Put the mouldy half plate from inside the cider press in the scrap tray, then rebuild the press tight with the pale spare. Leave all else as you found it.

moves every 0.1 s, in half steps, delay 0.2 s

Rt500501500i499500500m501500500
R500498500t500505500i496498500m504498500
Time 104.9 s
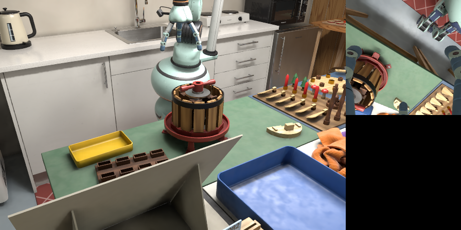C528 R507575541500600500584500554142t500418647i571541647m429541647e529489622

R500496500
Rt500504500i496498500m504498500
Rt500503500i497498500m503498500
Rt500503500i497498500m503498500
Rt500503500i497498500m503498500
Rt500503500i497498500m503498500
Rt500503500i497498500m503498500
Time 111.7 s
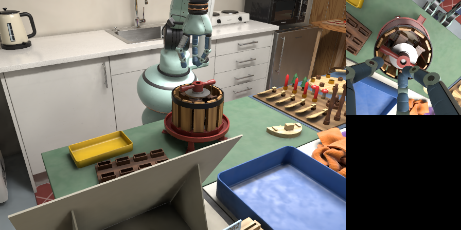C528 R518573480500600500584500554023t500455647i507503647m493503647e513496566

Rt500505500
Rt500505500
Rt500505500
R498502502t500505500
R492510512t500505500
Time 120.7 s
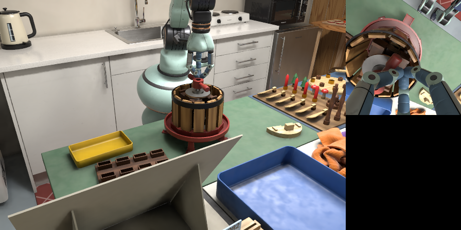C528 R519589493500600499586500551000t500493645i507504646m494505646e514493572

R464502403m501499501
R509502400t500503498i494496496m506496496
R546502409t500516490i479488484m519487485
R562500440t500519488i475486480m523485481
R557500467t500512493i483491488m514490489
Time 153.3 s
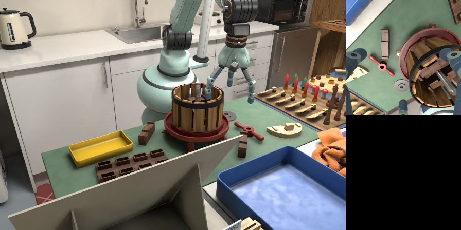C528 R541591464497600502427496569131t500427646i563537646m436537647e522509544

R466518509500520502500
R486516504500510502500
hold
hold
hold
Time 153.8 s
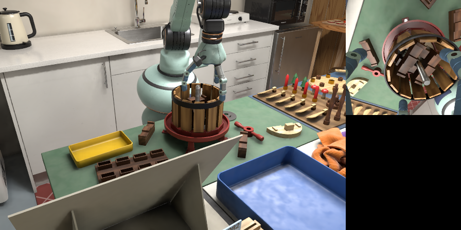C528 R527590468498600504450496587131t500427646i563537646m436537647e517505548

R500524500
R500550500
R502568498
R502574496
R502566496
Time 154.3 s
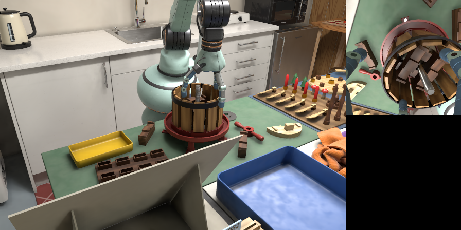C528 R527598467498600504451495587131t500427646i563537646m436537647e517507546

R502548496
R502528498
R500508500
Ri501500500
R500500500
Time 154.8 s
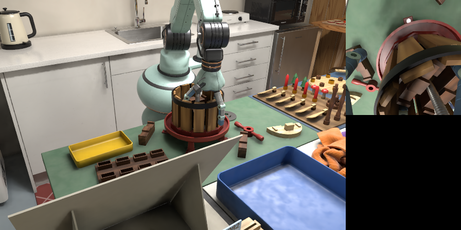C528 R527611466498600504451495587131t500427646i563537646m436537647e518511541

Ri495497500m504498500
Ri490494502m510495502
Ri490494502m510495502
Ri490494502m510495502
Ri489495502m511496502
Ri490496501
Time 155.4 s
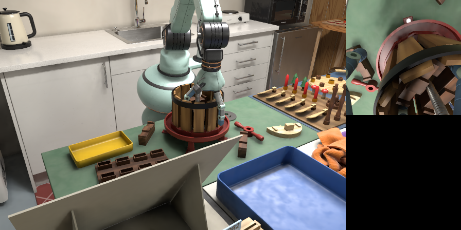C528 R527611467498600504451495587125t500427646i560533647m439534647e518511541

hold
Ri490497501
hold
hold
R500476500
R500450500
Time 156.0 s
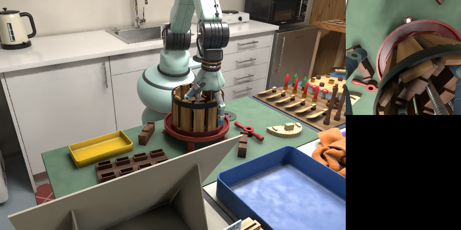C528 R527611467498600504451495587124t500427646i559532647m440533648e518511541

R500430500
R500418500
R502414500
R508414504500498500500
R533428523500486500500
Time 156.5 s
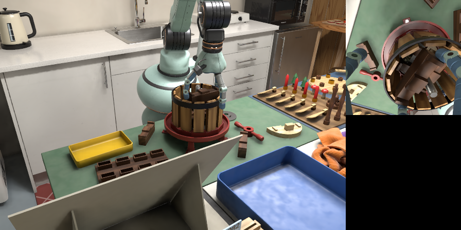C528 R528594467498600504450496587123t500427646i560531647m440532648e517507546

R561448542502476500500
R583478556502468500500
R594508564500462500500
R598528569500460500500
R594540566502464500500
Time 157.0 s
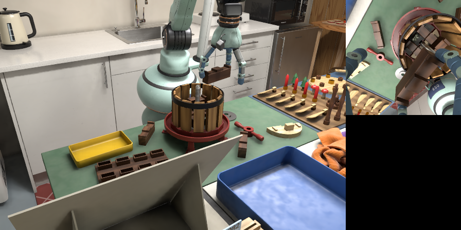C528 R542581477497600503434496575123t500427646i560531647m440532648e520502555

R592552564502464498500
R588560560500466498500
R583568558500468498500
R577576554502468498500
R571586548502472500500
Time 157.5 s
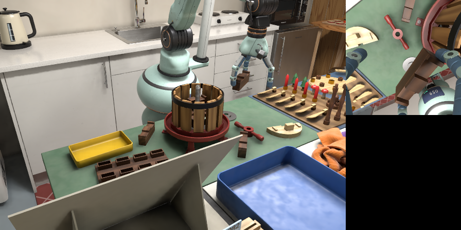C528 R567594494496600502413495548123t500427646i560531647m440532648e527500561

R561596542500476500500
R545604533500482498500
R529606523500488498500
R514592510
R504570504
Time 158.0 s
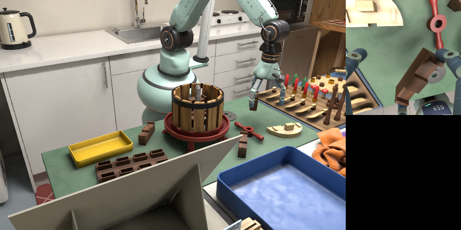C528 R584621505495600501404495527123t500427646i560531647m440532648e538506557

R500548500
R498532500
R500514500
R500504500
hold
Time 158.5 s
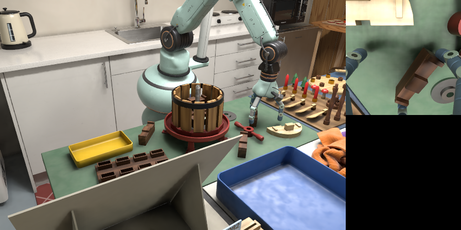C528 R585636506495600501404495526123t500427646i560531647m440532648e545514551

hold
Ri495499501m505499501
Ri501500500m501500500
Rt500498500i502501500m498501500
R500496500t500497500
R500474500i501501500
R496448500500496500500t500499500
R480420495500480500500t500501500i502502500m500501500
R458402491500462500500t500502500i502503500m500502499
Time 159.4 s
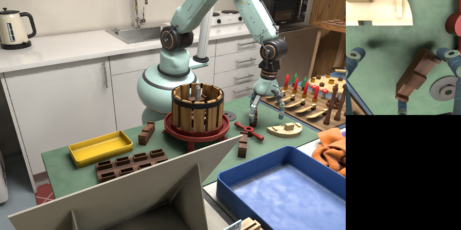C528 R585632506495600501403495526128t500424646i562532647m438533648e544513552

R436400486502442500500t500502500i501504500m499503499
R418406484502424500500
R406416480500412500500t500501500
R400422479500406502500
R399430477500402502500m499501500
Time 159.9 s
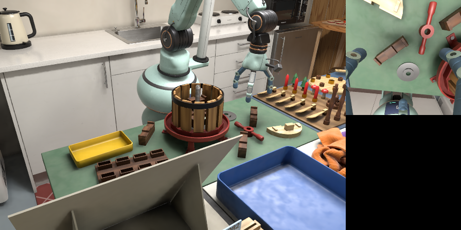C528 R569607503497600499403496475130t500426646i563536647m437536647e530501563

R395438475502400502500
R393444477502400502500
R395452477500402502500
R395462477500400500500
R397472477500402502500
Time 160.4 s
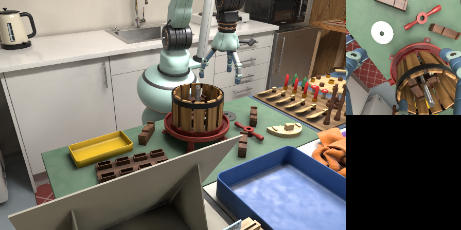C528 R541589497499600496463496407131t500426646i563536647m436537647e517493574

R405492478500410502500
R416512480500420502500
R444530487500448502500
R472536493500472502500
R490524498
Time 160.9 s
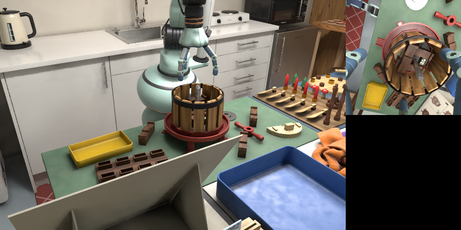C528 R516586492503600496543495410131t500426646i563536647m436537647e512492575

hold
R500502500
R500500500500500500500
hold
hold
R502524500
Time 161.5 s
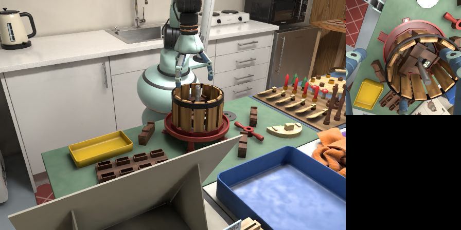C528 R513590491502600496550496413131t500426646i563536647m436537647e512493573

R502550500
R500568502
R498574504
R498566504500498500500
R498550504
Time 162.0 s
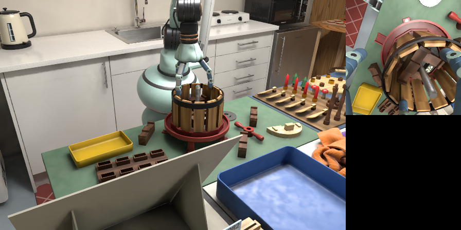C528 R513600491502600496550496413131t500426646i563536647m436537647e512494569

R498528502
R498508502
hold
hold
R500500500i497498500m503498500
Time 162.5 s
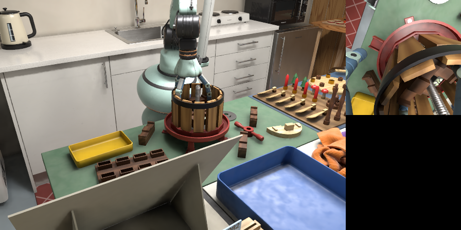C528 R513611492502600496550496414131t500426646i563537647m436537647e512496563

Ri490494502m499500500
Rm503498500
Ri494496501m510494502
Ri490495501m510494502
Ri489495501
Rm507498502
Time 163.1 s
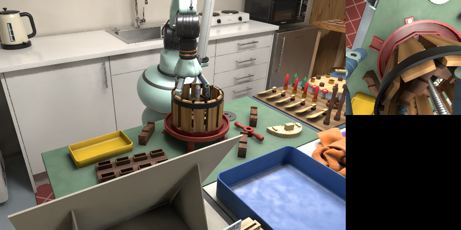C528 R513611492502600496550496414125t500426646i558532648m438535647e512496563

hold
Rm508499502
Ri491498501
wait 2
R500476500
R500448500
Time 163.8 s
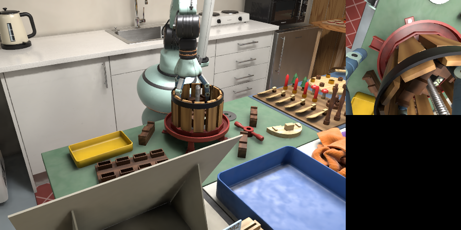C528 R513611492502600496550496414124t500427647i557530648m437534647e512496563

R500426500
R500414498
R502410500
R508410502500498500500
R536424511500488500500
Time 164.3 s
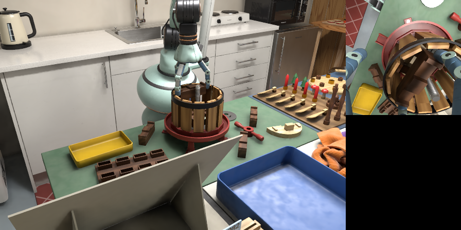C528 R513596492502600496550496414124t500427647i557530648m437534647e512493571

R568442520500480500500
R593482526500472500500
R609520533500466500500
R611548535502466500500
R607560533502468498500
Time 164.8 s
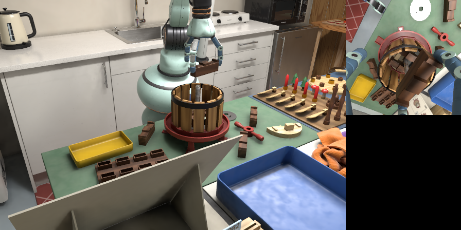C528 R526579496502600496562496422124t500427647i557530648m437534647e513491580

R603568531500468498500
R601572531500470498500
R599578533500470498500
R597582531500470498500
R591586528500472498500
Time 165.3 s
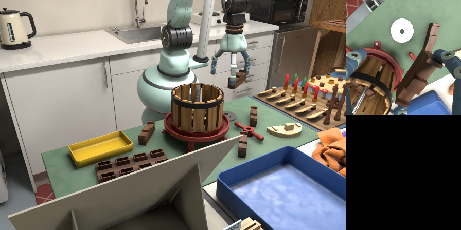C528 R555595505502600498583497444124t500427647i557530648m437534647e518493575

R587590528500474498500
R581592526500476498500
R573596524500478498500
R548584515500484496500
R522570507
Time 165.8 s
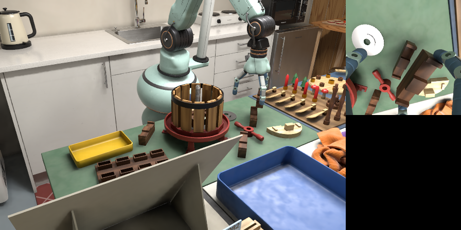C528 R580618513503600498594497467124t500427647i557530648m437534647e533501563

R506552502500498498500
R502536502
R500518500
hold
hold
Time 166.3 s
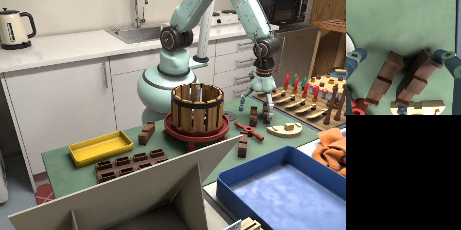C528 R587635515504600499597496474124t500427647i557530648m437534647e543509556

hold
R500502500i493499501m506499501
Ri498500500m502500500
Rt500499500i501501500m499501500
R500496500t500498500i502501500m499501500
R500476500
R498448500
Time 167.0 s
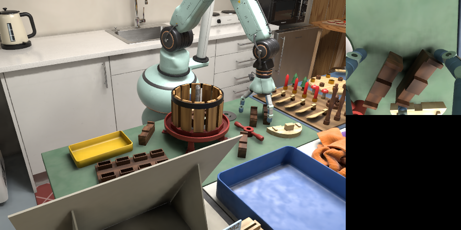C528 R587636515504600499596495474126t500426646i558531648m436535647e543509556

R488418494500496500500
R476400485500492500500t500501500i503503500m501500500
R457398475500488500500i504504499
R437404464502482502500i504504499m501501500
R423412456502478502500t500501500i502503499
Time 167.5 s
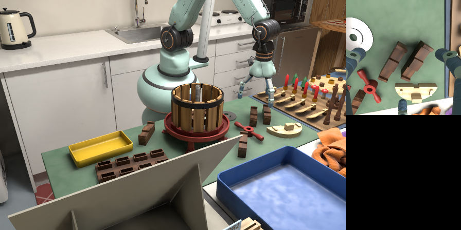C528 R583616513505600498598495478129t500425646i560533648m436535647e535502563

R413424452500476500500
R407432450500474500500
R403440447500472502500
R399448445500472502500
R397454441500470502500
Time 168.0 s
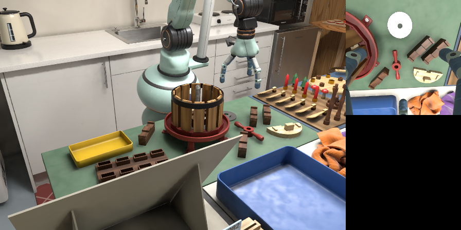C528 R560594501505600500600495501130t500426647i563536647m437536647e522495570

R395462441500470502500
R393470441500470502500
R390480439500470502500
R392490439500470502500
R397508443500470502500
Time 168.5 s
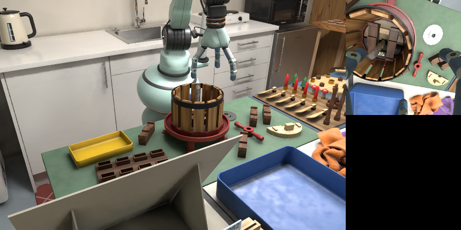C528 R532583485505600502596495529130t500426647i563536647m437536647e516495567

R407528450500474502500
R439540466500482502500
R470542483
R492526496498498500500
R500508500
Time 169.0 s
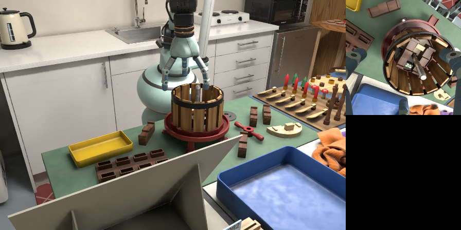C528 R509588473504600503587495549130t500426647i563536647m437536647e510501554

hold
hold
R500524500
R500548500
R500564500
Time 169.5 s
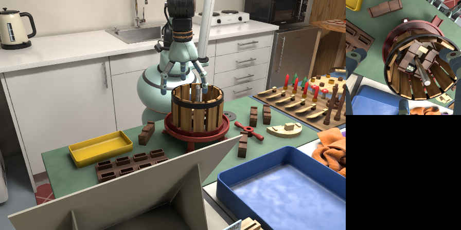C528 R508591472504600502587495550130t500426647i563536647m437536647e510501553

R498574500500498500500
R498580500
R496578500
R496564500
R498546500
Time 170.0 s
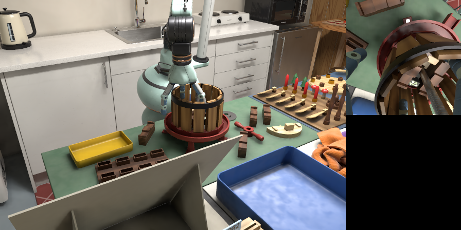C528 R508610472504600503586495550130t500426647i563536647m437536647e510505547

R498526500i501500499
hold
Ri502500499
hold
hold
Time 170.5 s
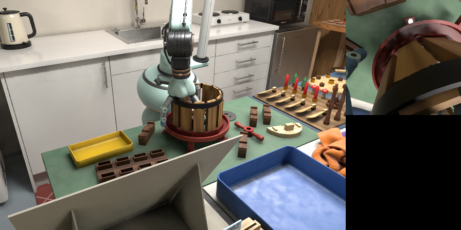C528 R507619472504600502586495550130t500426647i562537647m437536647e510509542

Ri501500500m503498500
Rm510494502
Ri495496501m510494502
Ri490494502m510494502
Rm511495501
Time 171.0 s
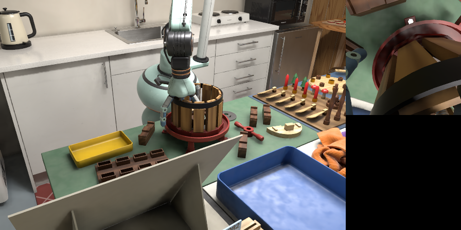C528 R507619472504600502586495550127t500426647i563537647m441534648e510508543

Rm511496501
Ri492497502
Rm511498502
hold
hold
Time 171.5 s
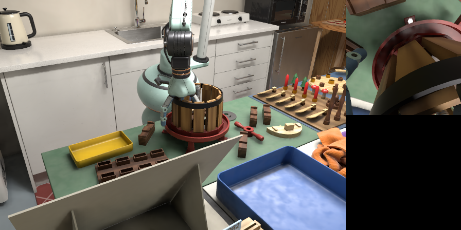C528 R507619472504600502586495550124t500426647i562535647m442531648e510508543

R500476500
R500450500
R500428500
R500416500
R500412500
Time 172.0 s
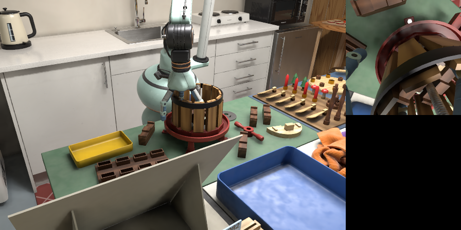C528 R507614472504600502586495550124t500426647i562534647m443531649e510507545

R502412500
R506414504500502500500
R516418514500510500500
R541438539502528500500
R568462564502544500500
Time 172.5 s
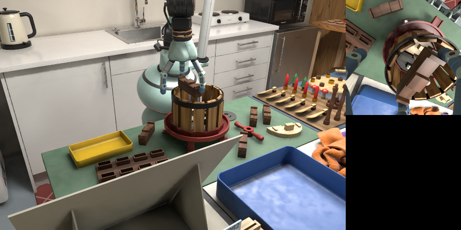C528 R508588473504600502587496549124t500426647i562534647m443531649e510501554

R586488580500554500500
R590506584500558500500
R590520584502560500500
R588530582502558500500
R588538582500558498500
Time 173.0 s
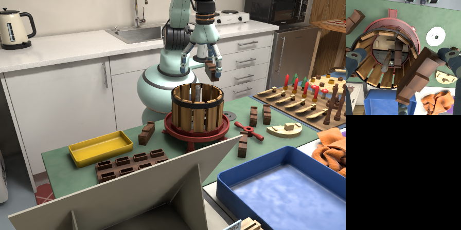C528 R529582492504600500600496505124t500426647i562534647m443531649e514493572

R586542582500556498500
R586550580500556498500
R582554576500554498500
R580562576502552498500
R578568572502550498500
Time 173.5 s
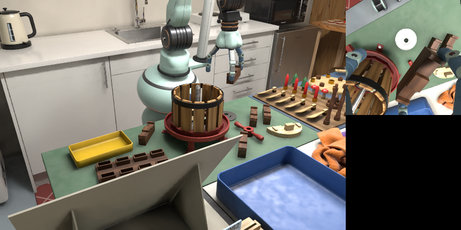C528 R552594514503600497588496453124t500426647i562534647m443531649e514491583

R574578568500548498500
R568588564500544498500
R555596553500536498500
R543602539500526498500
R525594525502516498500
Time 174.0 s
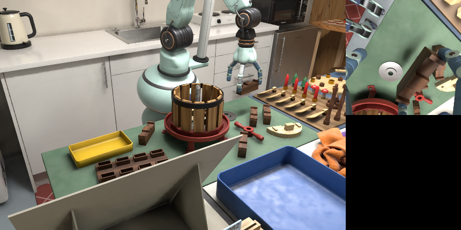C528 R572614533502600496559496419124t500426647i562534647m443531649e521493578

R510576510
R502554502
R500534500
R500516500
hold
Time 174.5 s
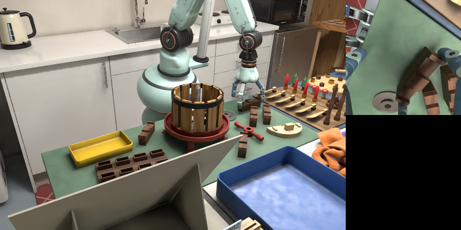C528 R576635537502600497550496414124t500426647i563534647m443531649e536500568

hold
R500502500i495499501m505499501
Ri499500500m499500500
Rt500498500i501501500m499501500
R500496500
R500476500t500499500
R498448496500502500500
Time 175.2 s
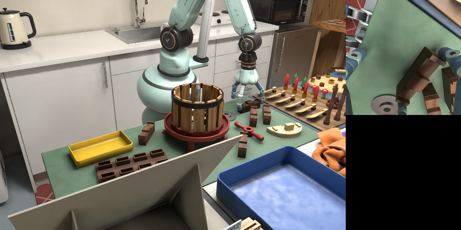C528 R576636537502600496550496414127t500425647i564534647m441531649e537501567

R486420484500514500500
R473404469500528500500m498502499
R457406451500544500500t500501500i500501500m497503499
R446412435500558502500m496504498
R436422424500566502500i500502499
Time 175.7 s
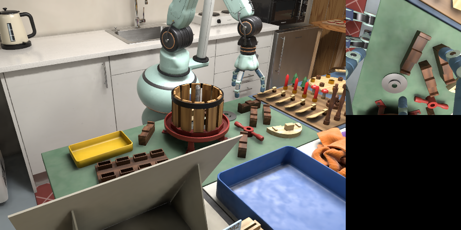C528 R572617532502600496537496407128t500425646i564535647m441533649e526495575

R432432418500570502500t500501500i500501500m497502499
R428438416500574502500
R426446414498578502500
R424452410498578502500
R422460408500578502500
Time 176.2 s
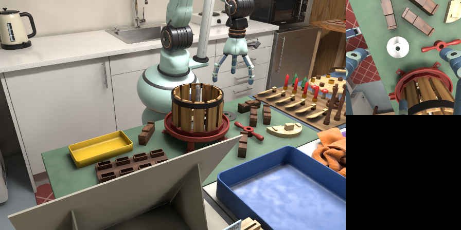C528 R554597511500600497473497404131t500426647i564536647m437536647e517492579

R426472414500574502500
R434484424498568502500
R453500445498550502500
R473514467498528502500
R486514484498512502500
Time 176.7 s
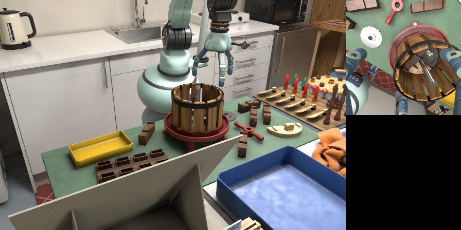C528 R536589491498600498421497439131t500427647i564536647m436536647e517494570

R496506496500504502500
R500500500
hold
R500504500
R500524500
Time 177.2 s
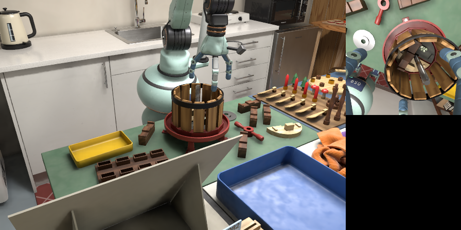C528 R532590486496600498413496450131t500427647i564536647m436536647e517496566

R500546500
R502564502
R502574504500498500500
R502578504
R504576506498496500500
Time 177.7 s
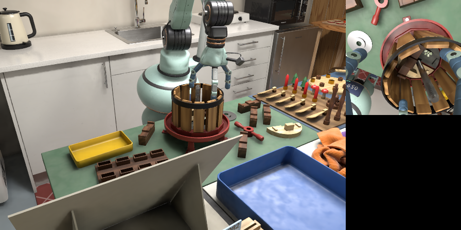C528 R532602486496600498413496450131t500427647i564536647m436536647e518498562

R504564506
R502548504500498500500
R502526502
R502508502i500500499
Rm499499499
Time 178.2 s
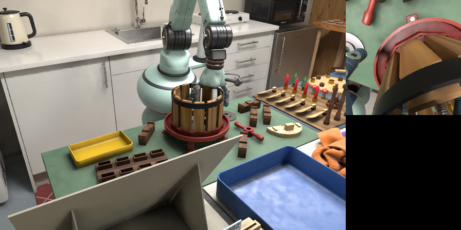C528 R533619487496600498415495448131t500427647i563537647m437537647e520502555

Ri501500499
hold
Ri494496501m505496501
Ri490493502m509493502
Ri491494502m509494502
Ri493497502m508496502
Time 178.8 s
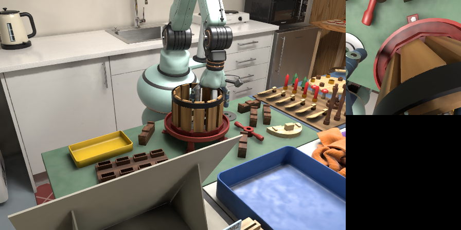C528 R533619487496600498415495448129t500427647i562537647m438537647e520502554

hold
Ri493499501m507498501
hold
R500502500m507497501
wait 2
R500474500
R500446500
